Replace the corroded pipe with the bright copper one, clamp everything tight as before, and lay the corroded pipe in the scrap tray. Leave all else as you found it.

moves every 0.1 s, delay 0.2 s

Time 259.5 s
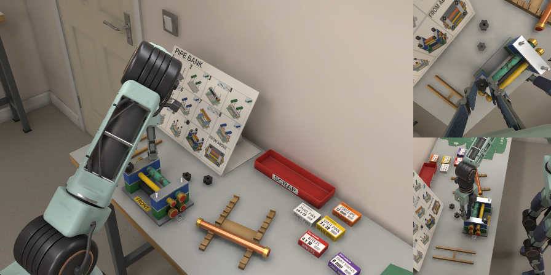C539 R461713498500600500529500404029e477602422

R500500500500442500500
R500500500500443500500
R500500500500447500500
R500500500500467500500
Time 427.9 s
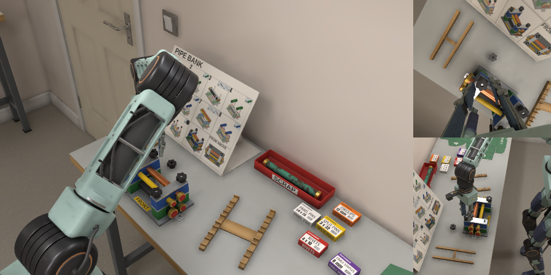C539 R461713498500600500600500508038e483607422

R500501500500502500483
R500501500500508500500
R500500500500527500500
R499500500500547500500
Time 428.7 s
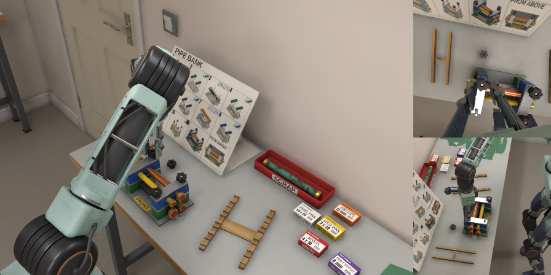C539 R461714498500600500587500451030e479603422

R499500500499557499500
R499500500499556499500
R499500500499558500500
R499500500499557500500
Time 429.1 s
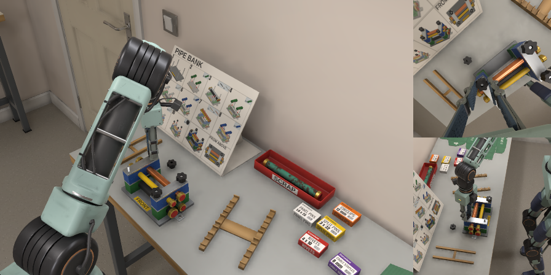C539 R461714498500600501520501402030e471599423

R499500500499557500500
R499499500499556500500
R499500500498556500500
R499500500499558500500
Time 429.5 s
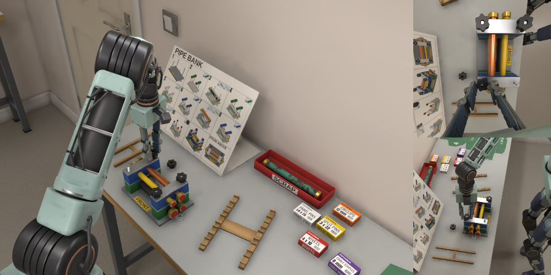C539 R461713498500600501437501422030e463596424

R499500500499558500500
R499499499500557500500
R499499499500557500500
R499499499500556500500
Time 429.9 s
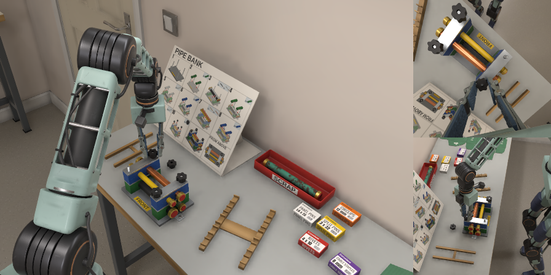C539 R461713498500600500400500498030e455595425

R499499499499557500500
R499499500499557500500
R499499500500557500500
R499499500500557500500
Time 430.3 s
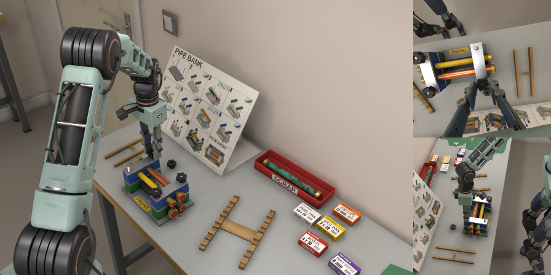C539 R461713498500600500434500575030e448594426

R499499500499556500500
R499499500499557500500
R499499500499557499500
R499499500499558499500
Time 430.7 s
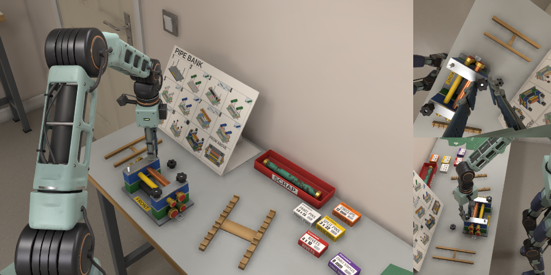C539 R461713498500600500515500599030e441595428

R499499500499557500500
R499499500499558500500
R499499500499557500500
R500499500500553500500
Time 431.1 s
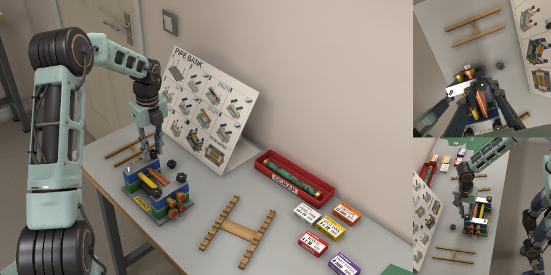C539 R461713498500600500585500552030e433596429

R500499500500533500500
hold
hold
R500499500500500500500
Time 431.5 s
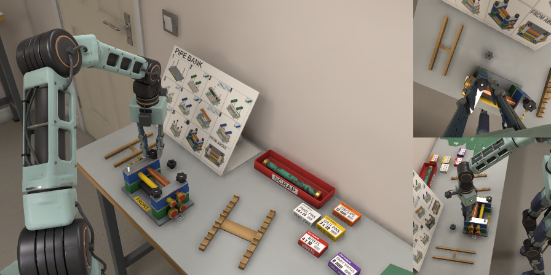C539 R461713498500600500599500484030e427599431

hold
R500499500500500500510
R500499500500498500508
R500499500500492500500
R500501499500473500500
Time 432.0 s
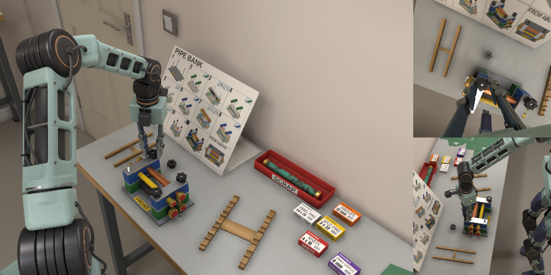C539 R461713498500600500598500482031e427599431

R500501499500454500500
R500500500500445500500
R500500500500443500500
R500500500500443501500
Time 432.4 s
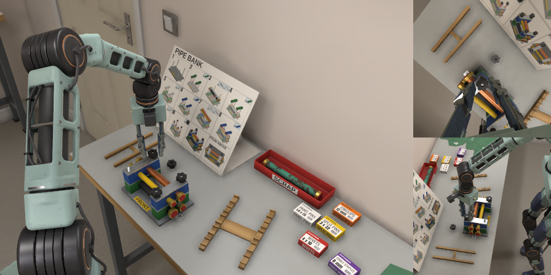C539 R461713498500600500595500531038e430597430

R500500500500444501500
R500500500500443500500
R500500500500443500500
R500500500500443501500
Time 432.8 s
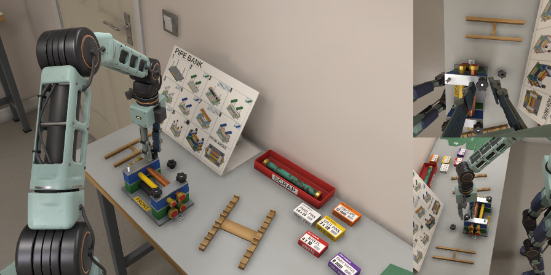C539 R461713498500600500538500593038e438595428

R500500500500444501500
R500500500501443501500
R500500500501442501500
R500500499500444500500
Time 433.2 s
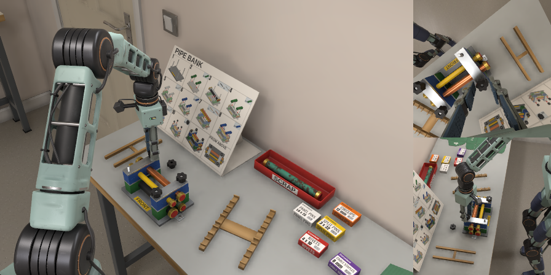C539 R461713498500600500454500589038e445595427

R500500500500443500500
R500500500500444500500
R500500500500443501500
R500500500500443501500
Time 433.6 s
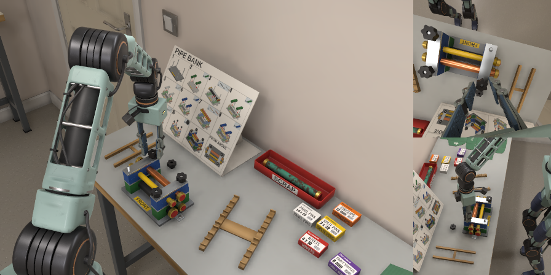C539 R461713498500600500406500533038e452594426

R500500500500443500500
R500500500500443500500
R500501500500443500500
R500501500500444501500
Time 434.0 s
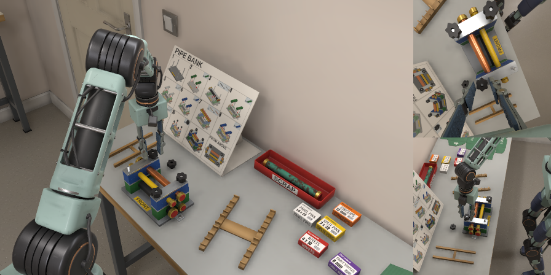C539 R461713498500600500420500440038e460596425

R500500500500443501500
R500500500501443500500e521508496
R500500500501444500500
R500500500500444501500
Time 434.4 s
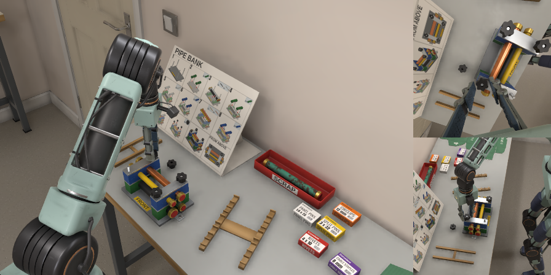C539 R461714498500600500483500401038e467598424

R500500500500444501500
R500500500500443500500
R500500499500447500500
R500500500501467500500
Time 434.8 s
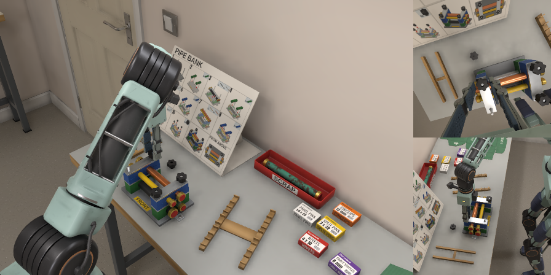C539 R461714498500600500572500430038e476602422

hold
R500500500500499500500
hold
R500501500500500500483
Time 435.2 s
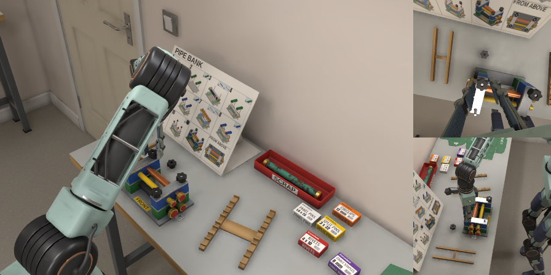C539 R461714498500600500593500464038e480604422

R499500500500502500500
R500500500500508500500
R500500500500526500500
R500500500500546500500
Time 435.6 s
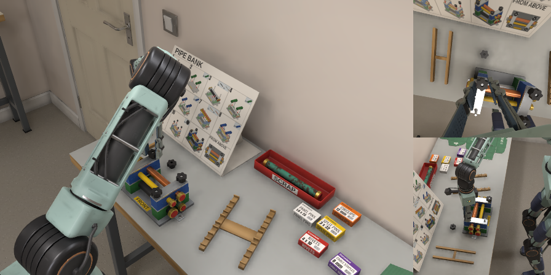C539 R461714498500600500593500463032e480605422

R500500500500555500500
R500500500500557500500
R500500500499557500500
R500500500499556500500
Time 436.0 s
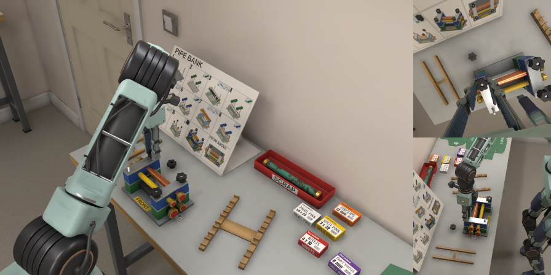C539 R461714498500600500557500418029e475601422

R500500500499556500500
R500500500499556499500
R500500500499556499500
R500500499499556500500
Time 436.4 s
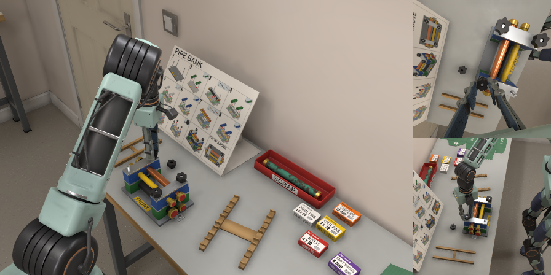C539 R461714498499600500464500407029e468598423

R500500499499557500500
R500500499499557500500
R499500499499556500500
R499500499499556500500
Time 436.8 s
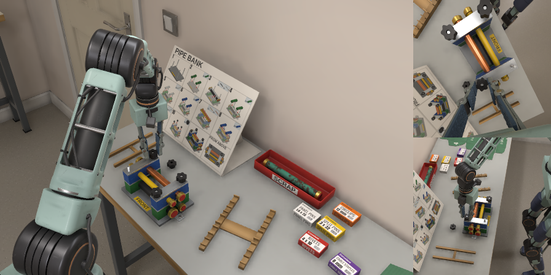C539 R461714498500600501406500465029e460596424

R499500499499556500500
R499500499499557500500
R499500499499555500500
R499500499499556500500
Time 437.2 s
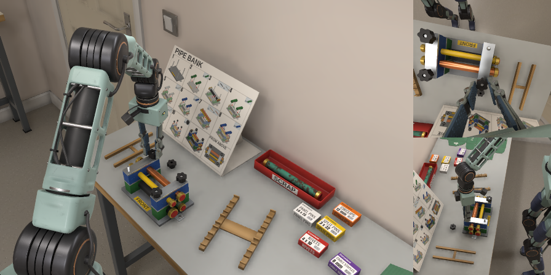C539 R461714498500600501412500548029e452595426

R499500499499556500500
R499500499499557499500
R499500500499557499500
R499500500499557499500
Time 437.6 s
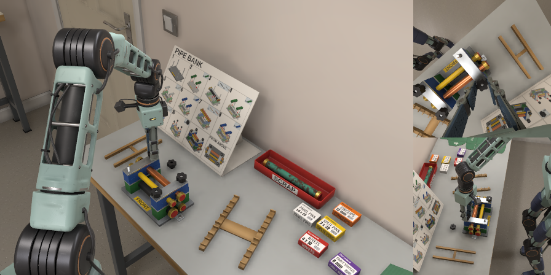C539 R461714498499600500478499598029e445595427

R499500500499555500500
R499500500499555500500
R499500500499556500500
R499500500499556500500
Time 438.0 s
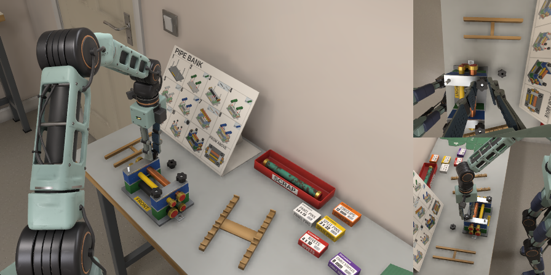C539 R461714498500600500559500580029e438596428

R499499500499547500500
R499499500499535500500
R499499500500520500500
hold
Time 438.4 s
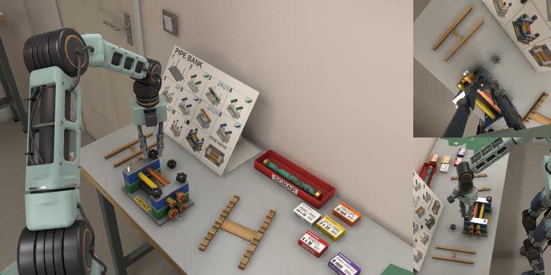C539 R461714498500600500597500525029e431597430

hold
R499499500500501500516
hold
hold
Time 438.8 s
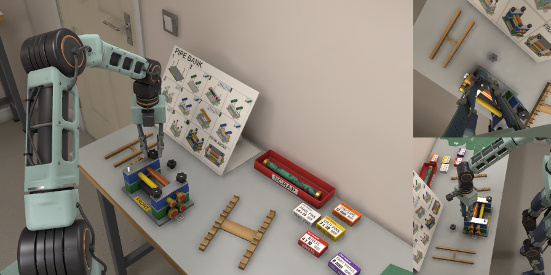C539 R461714498500600500600500508029e429598430

hold
R501499500499498500500
R502488500499491500500
R503477502500481500500
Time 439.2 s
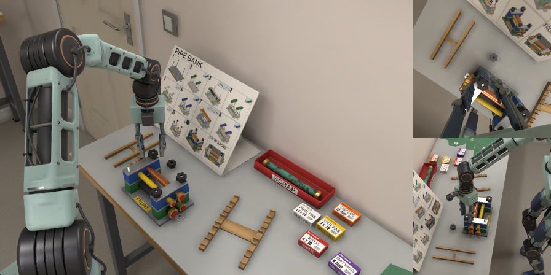C539 R461713498500600500600500507045e429598430

R506477506501466500500
R511484512500453500500
R516492517500447500500
R519498520500447501500
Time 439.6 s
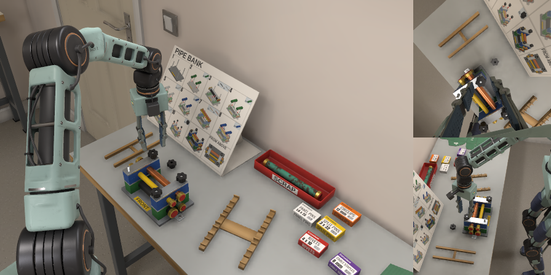C539 R463705500500600500589500545045e432595428

R518503519500446501500
R516507518501447500500
R512513514501448500500
R509519509501446501500
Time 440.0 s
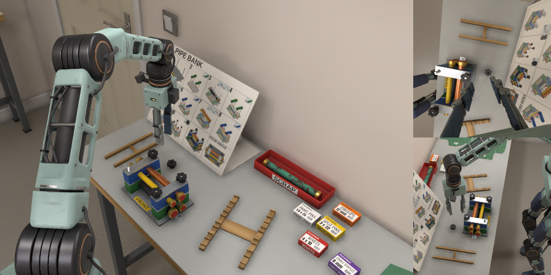C539 R470705508500600499529501596045e443600432

R505525505501446501500
R502527502501447500500
R499530500501447500500
R500531500500446500500
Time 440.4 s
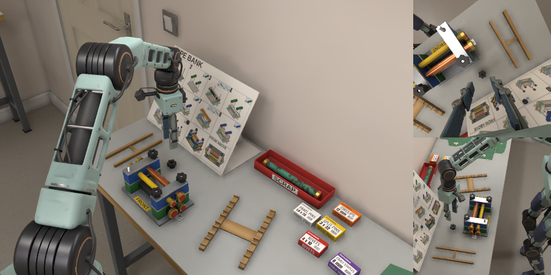C539 R474714512500600500451500587045e452606435

R500529500500449500500
R500526500501454501500
R500516500501471501500
R500505500
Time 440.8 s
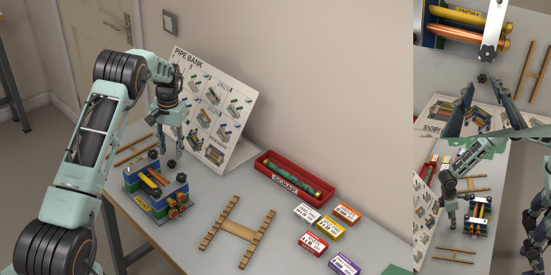C539 R473727512500600500404500526045e458612438

hold
hold
hold
hold
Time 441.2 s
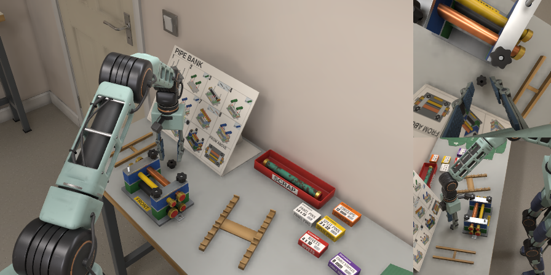C539 R473729512500600500401500510045e461614438

R501508500
R501515500
R501517500
R500513500
R500508499
